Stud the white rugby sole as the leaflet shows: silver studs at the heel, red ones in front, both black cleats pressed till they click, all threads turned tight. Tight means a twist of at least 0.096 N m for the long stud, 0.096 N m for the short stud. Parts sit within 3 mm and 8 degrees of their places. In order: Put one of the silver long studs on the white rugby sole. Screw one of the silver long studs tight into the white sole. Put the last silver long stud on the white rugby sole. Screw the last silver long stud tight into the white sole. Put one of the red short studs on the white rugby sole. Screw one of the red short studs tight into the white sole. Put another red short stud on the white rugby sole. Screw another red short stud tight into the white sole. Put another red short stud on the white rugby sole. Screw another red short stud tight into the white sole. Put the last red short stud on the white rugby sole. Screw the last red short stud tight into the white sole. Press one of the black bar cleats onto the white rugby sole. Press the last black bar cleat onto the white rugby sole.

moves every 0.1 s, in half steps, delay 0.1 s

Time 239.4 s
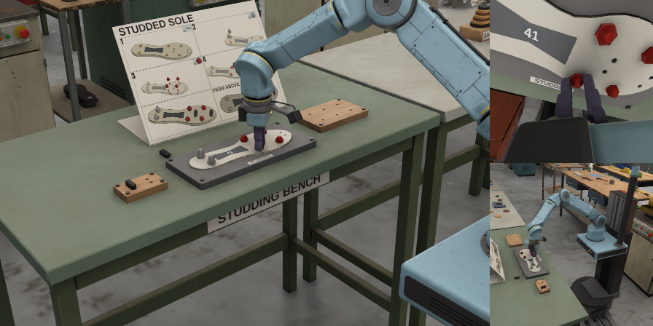C527 R506678613500600500537500593016e573589585

R492500505502610500500
R494500505500610500500
R497500506500610500500e484500483
R499500508500612500500
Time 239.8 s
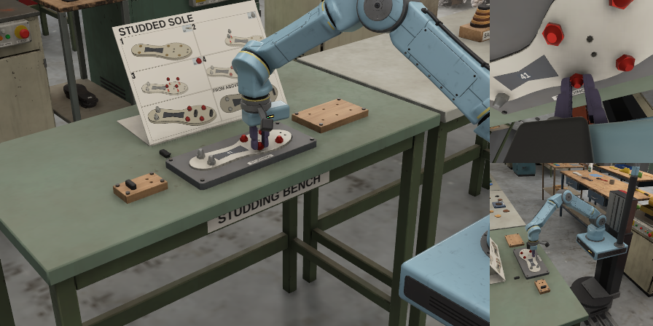C527 R504678614500600500597500524016e567588579

R501500508500610500500
R503500508500610500500
R503500508500612500500
R505500506500614500500
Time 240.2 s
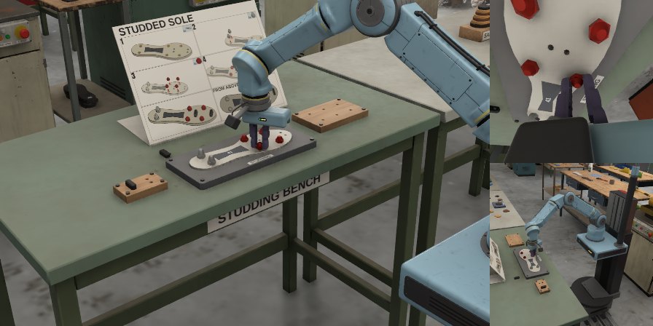C527 R505678616500600500582500442016e563588574

R507500505500614500500
R506500503500604500500e488496481
R506500501500588500500
R504500502500556500500
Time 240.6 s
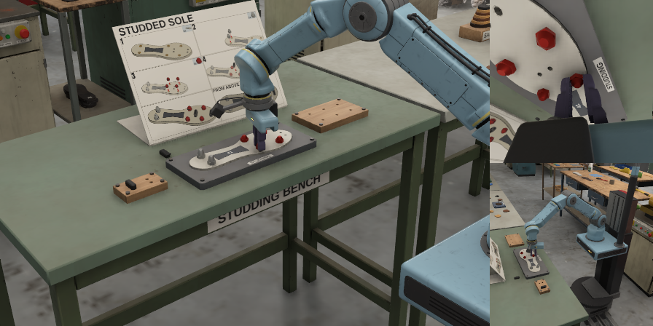C527 R506678617500600500524500403016e560587571

R502500500500522500500
hold
hold
R500500500500500500510
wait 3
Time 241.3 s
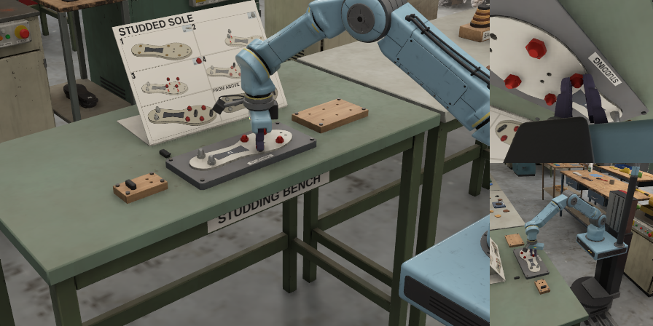C527 R506678617500600500507500400016e559587569

hold
hold
R500500502500494500500
R498500504500476500500
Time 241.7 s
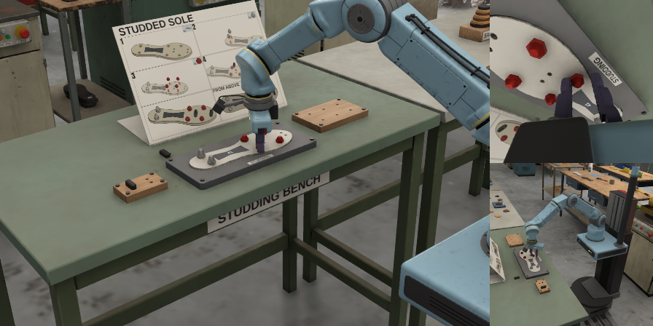C527 R506678617500600500507500400026e559587569

R495500507500452500500
R490500501500422500500
R489500495500398500500
R491500493500390500500
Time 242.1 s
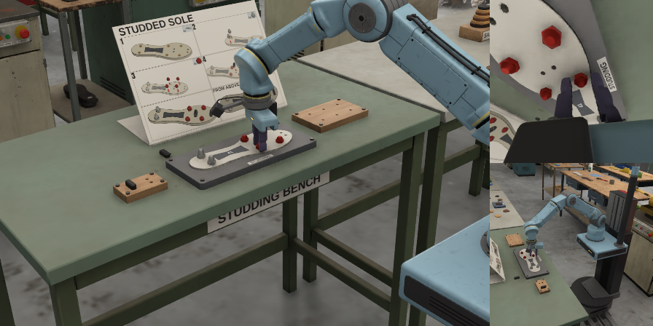C527 R505678618500600500542500409026e561588572

R493500493500390500500
R495500488500388500500e519504524
R497500488500388500500e520502524
R499500488500390500500e518502520
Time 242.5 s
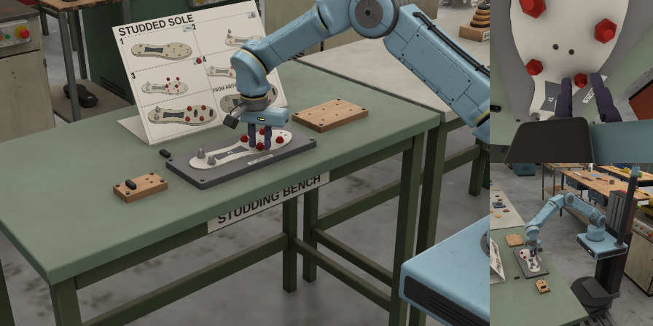C527 R503678615500600500598500483026e565589578

R501500488502390500500e518500518
R505500489502388500500
R507500491500388500500
R509500491500390498500
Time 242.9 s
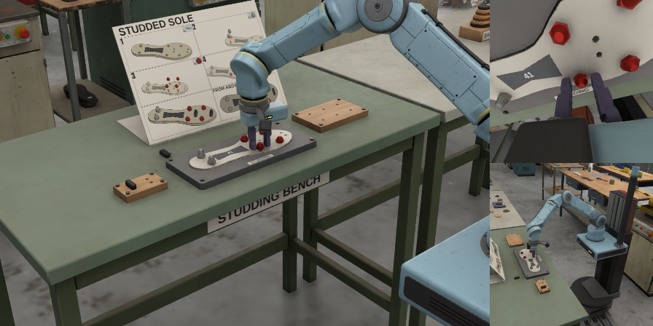C527 R504678613500600500578500563026e570589582

R509500493500390498500
R510500497500392500500
R512502501500394500500
R512500501500394500500e525506526
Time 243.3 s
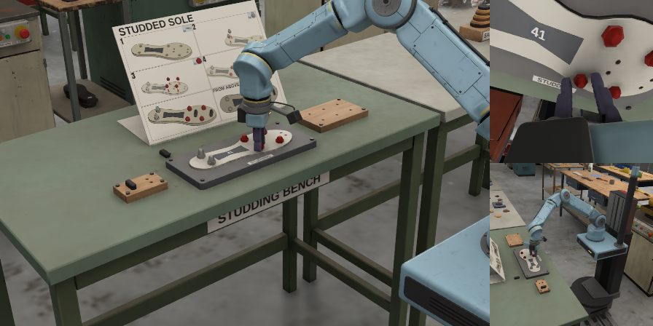C527 R506678612500600500515500599026e573589585

R510500501500394500500e525508526
R511500505500398500500e520510524
R509500507500402500500
R503500508500418500500
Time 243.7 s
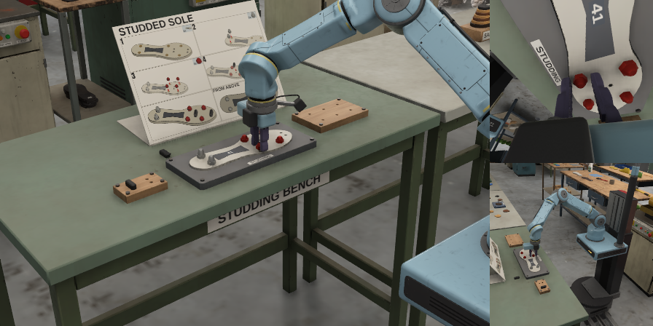C527 R508678612500600500440500580026e578591590

R497500508500442500474
R497500506500468500500
hold
R500500500500498500500
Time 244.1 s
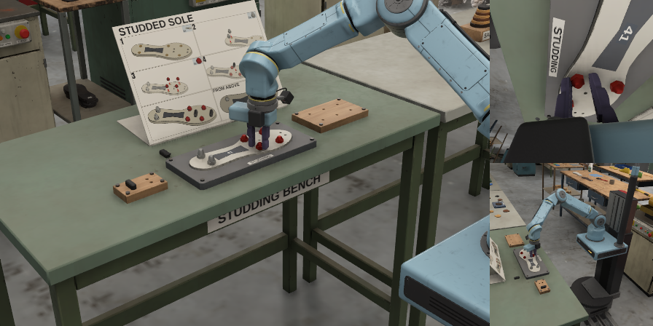C527 R508678614500600500410500544017e579593593

hold
hold
R500500500500504500500
R498500498500532500500
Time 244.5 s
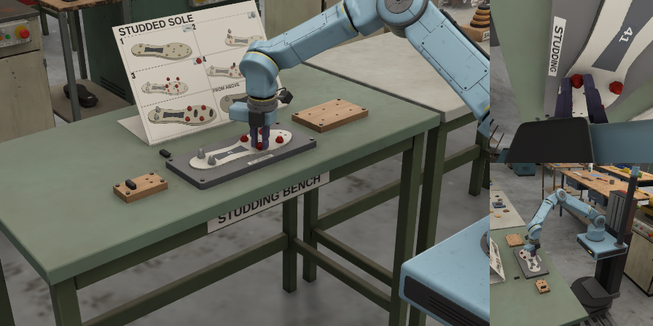C527 R508678614500600500410499543016e579593593

R498500496500568500500
R495500494500590500500
R493500495498598500500
R494500497500600500500e486494485
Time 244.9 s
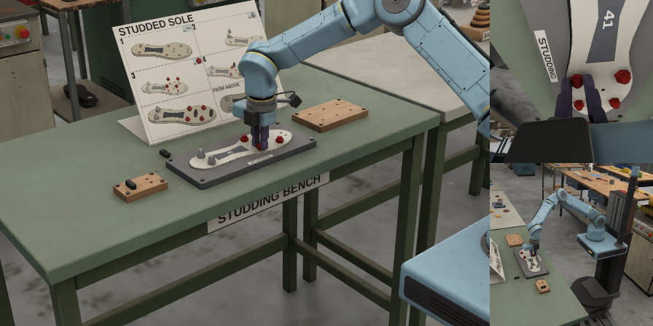C527 R507678613500600500445500583016e576591589

R492500499500602500500
R492500499500606500500
R492500501500604500500
R494500503500604502500
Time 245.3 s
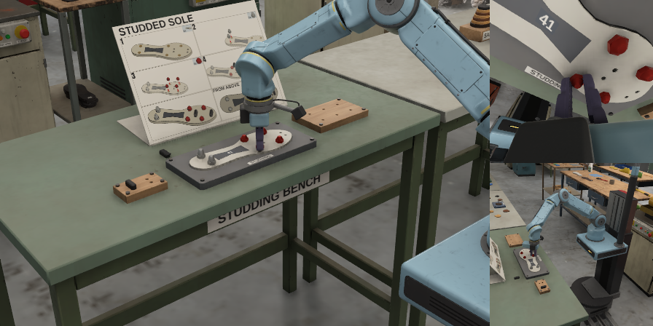C527 R506678613500600500521500598016e572589585

R494500503500606500500
R494500505500608500500
R495500507500610500500e484500483
R497500506500610500500
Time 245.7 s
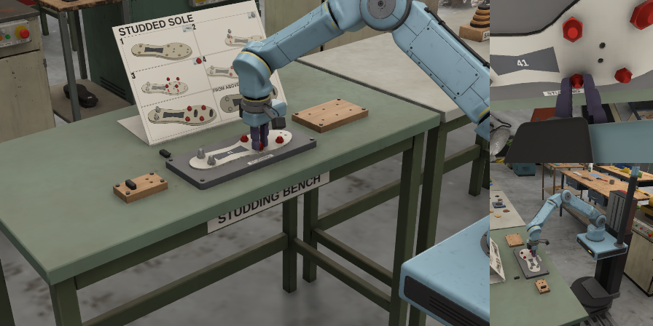C527 R505678614500600500580500560016e569588581

R499500508500610500500
R499500508500610500500
R501500508500612500500
R503500506500612500500
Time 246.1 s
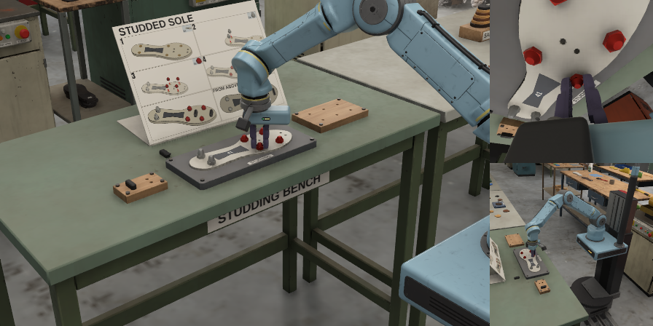C527 R504678615500600500598500480016e565588577

R505500506500614500500
R507500505500616500500e486496479
R506500503500604500500
R506500501500584500500
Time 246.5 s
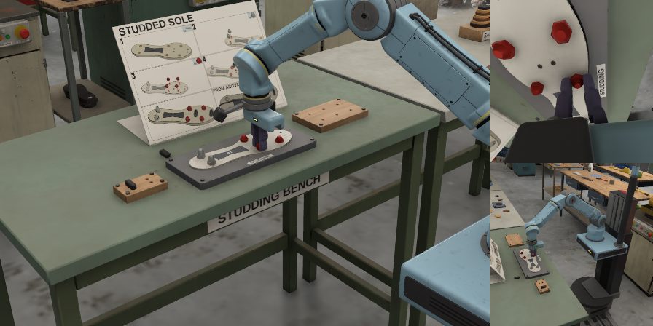C527 R505678617500600500538500408016e561588571

R504500500500552500500
hold
R500500500500504500500
hold
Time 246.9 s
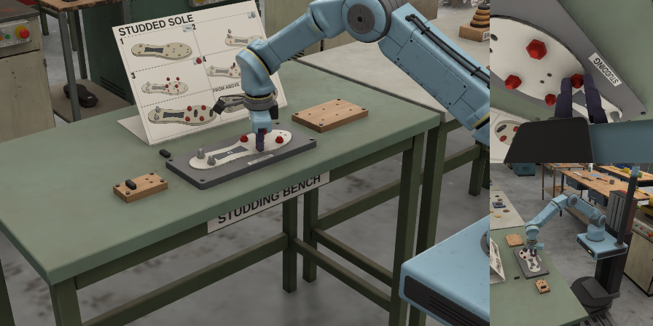C527 R506678617500600500508500400016e559587569

hold
R500500500500498500510
hold
hold
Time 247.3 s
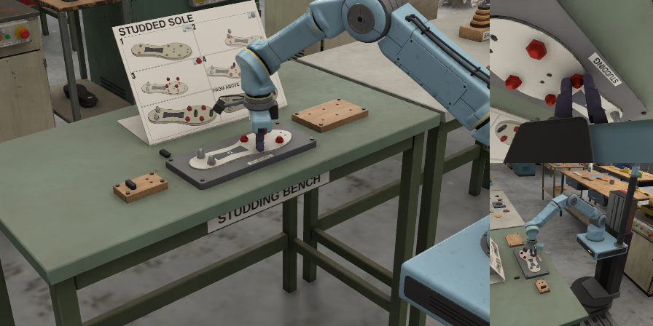C527 R506678617500600500508500400021e559587569

hold
hold
R498500502500486500500
R495500507500464500500
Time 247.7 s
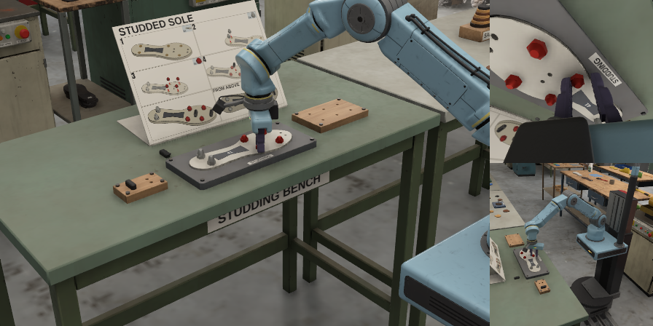C527 R506678617500600500509500400026e559587569

R492500505500434500500
R492502499500406500500
R491500495500392500500
R491500491500388500500e519504524
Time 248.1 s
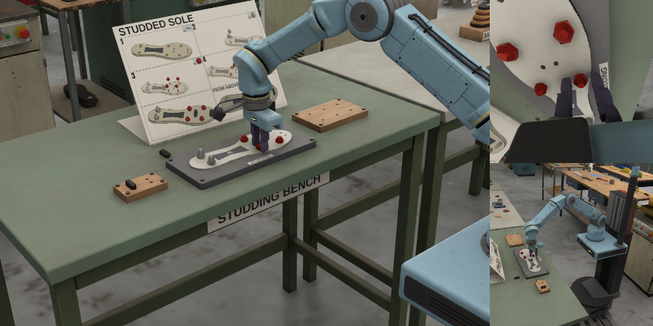C527 R504678617500600500569500428026e562589574

R493500489500388500500e519504524
R495500490500388500500e518502522
R499500488500388500500e518500520
R501500488500388500500e518500518
